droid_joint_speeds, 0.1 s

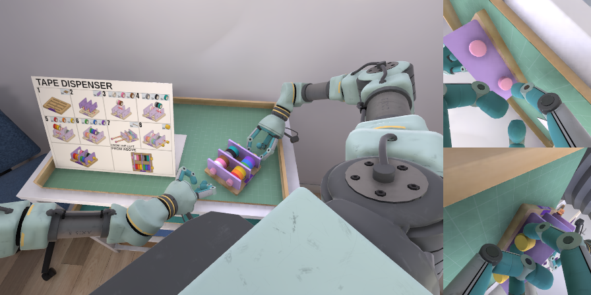R joints 63 74 -100 73 -62 90 28, 346 -417 41, -15 75 -64, -11 63 77, 27, tips 0 28 103, 16 8 148, -16 8 148. L joints 76 3 -125 108 0 -41 105, 367 -209 50, 22 -82 -53, -13 51 -85, 9, tips 0 0 147, 16 -10 108, -16 -10 108. Torso joints 398. Base. Head -39 51. Camera 84 -51 627, 48 -39 -78, -63 -78 0

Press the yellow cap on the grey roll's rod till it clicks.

[0.00, -0.05, 0.00, -0.14, -0.01, 0.10, -0.10, 0.92, 0.000, 0.000, 0.000, 0.000, 0.000, 0.000, 0.000, 0.000, 0.000, 0.00, 0.00, 0.00, 0.00, 0.00, 0.00, 0.00, 0.93, 0.000, 0.000, 0.000, 0.000, 0.000, 0.000, 0.000, 0.000, 0.000, 0.000, 0.000, 0.000, 0.00, 0.00, 0.00]
